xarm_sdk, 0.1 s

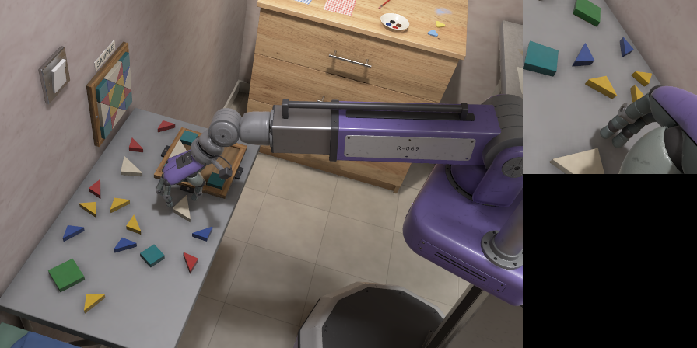R 623 331 50, -6 -6 -100, 72 69 -9, 44, tips 15 18 122, 24 77 123, 6 77 123, -9 31 78, -18 32 70. Base. Camera 115 1016 1071, 29 -62 -73, -84 -53 12
arm.set_servo_cartesian([623.4, 331.5, 49.9, -175.0, 0.2, 134.0])
arm.set_gripper_position(405)
arm.move_thumb(14.9, 18.0, 121.6)
arm.move_index(23.9, 77.3, 123.0)
arm.move_middle(6.1, 77.5, 122.6)
arm.move_ring(-9.1, 31.4, 78.4)
arm.move_little(-18.2, 32.0, 69.9)
base.move(0.0, 0.0, 0.0)

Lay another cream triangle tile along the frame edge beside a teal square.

arm.set_servo_cartesian([623.5, 331.3, 45.9, -175.0, 0.2, 134.0])
arm.move_thumb(15.0, 18.3, 121.6)
arm.move_index(23.8, 76.7, 123.0)
arm.move_middle(6.1, 77.0, 122.6)
arm.move_ring(-8.7, 31.0, 77.4)
arm.move_little(-17.8, 31.7, 69.9)
base.move(0.1, 0.1, 0.0)
